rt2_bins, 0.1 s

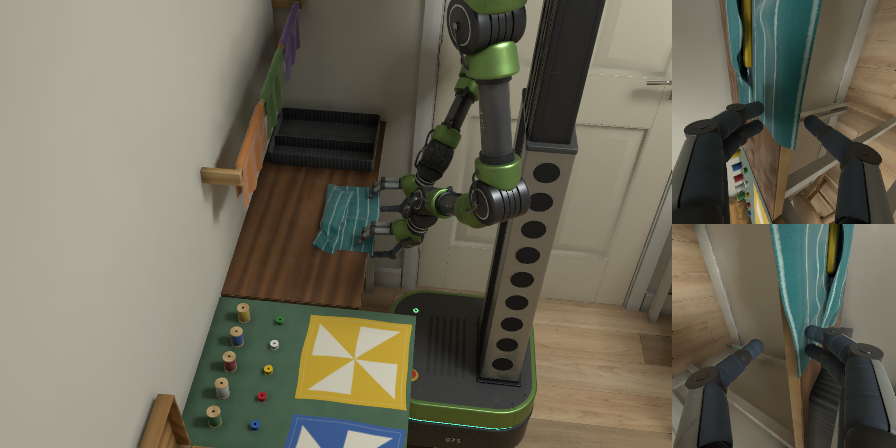R 289 -91 -14, 85 0 -53, 53 0 85, 45, tips 0 -32 145, 12 31 147, -12 31 147. L 298 114 -2, 85 1 -53, -53 0 -85, 45, tips 0 31 146, 12 -30 146, -12 -31 146. Base. Camera 181 1669 1506, 10 -73 -68, -99 -13 0

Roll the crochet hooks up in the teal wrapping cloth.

0 127 128 128 128 128 128 168 128 128 128 128 128 128 128 128 128 128 128 128 128 128 128 164 128 128 128 128 128 128 128 128 128 128 128 128
